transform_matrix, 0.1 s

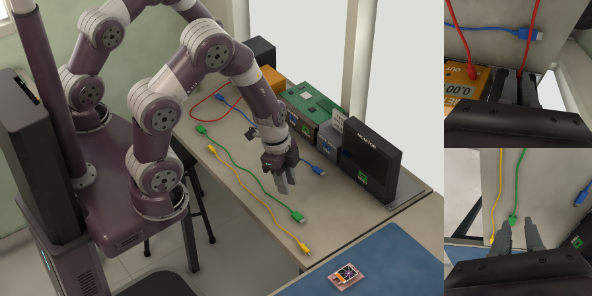R 367 -268 884, 9 -18 -98, 93 37 1, 27. L 554 215 854, 32 -1 -95, 3 100 0, 11. Base. Camera -346 -1136 2051, 39 63 -68, 81 -58 -7
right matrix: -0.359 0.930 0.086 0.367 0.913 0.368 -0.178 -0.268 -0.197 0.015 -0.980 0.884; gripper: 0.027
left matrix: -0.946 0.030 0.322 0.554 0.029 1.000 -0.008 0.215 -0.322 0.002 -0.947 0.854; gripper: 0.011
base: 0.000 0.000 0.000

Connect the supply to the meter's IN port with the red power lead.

right matrix: -0.230 0.972 0.053 0.347 0.953 0.235 -0.191 -0.316 -0.198 0.006 -0.980 0.880
left matrix: -0.937 0.031 0.348 0.563 0.029 1.000 -0.011 0.214 -0.348 0.000 -0.937 0.855; gripper: 0.000
